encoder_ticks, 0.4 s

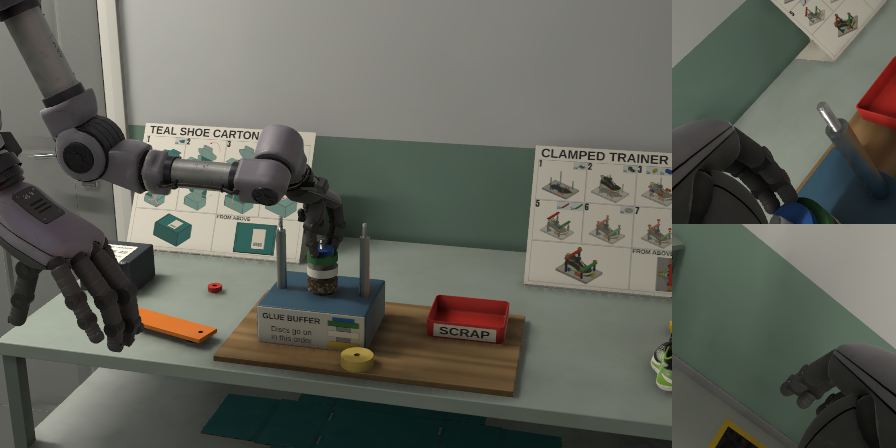R joints 8 35 122 30 -88 18, 487 -386 390, 0 0 -100, 100 0 0, 96, tips 15 -12 123, 26 105 124, 5 106 125, -16 106 122, -40 102 103. L joints 15 6 74 -30 -76 73, 512 412 176, 0 0 -100, -34 -94 0, 37, tips 15 -21 125, 23 -71 125, 5 -74 125, -11 -40 66, -27 -38 59. Torso joints 736. Base. Camera 928 -1095 763, -24 91 -33, 97 25 0
2134,2450,3439,2392,1049,2252,96,15,-12,123,26,105,124,5,106,125,-16,106,122,-40,102,103,2213,2112,2887,1710,1184,2884,37,15,-21,125,23,-71,125,5,-74,125,-11,-40,66,-27,-38,59,736,0,0,2048

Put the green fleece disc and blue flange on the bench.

2134,2450,3439,2392,1049,2252,96,15,-12,123,26,105,124,5,106,125,-16,106,122,-40,102,103,2213,2113,2900,1713,1172,2877,20,16,-37,122,22,-65,124,5,-66,124,-11,-40,62,-27,-38,56,736,0,0,2048
